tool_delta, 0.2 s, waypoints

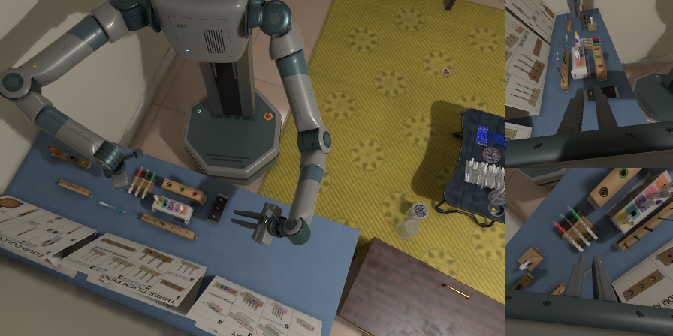R -512 1389 437, -10 99 -4, 32 0 -95, 13. L -107 1377 305, -76 57 30, 36 0 93, 20. Base. Camera 1552, -4 94 33, 100 4 0

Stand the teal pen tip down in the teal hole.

R444495535499526534500 L500500500500500500500
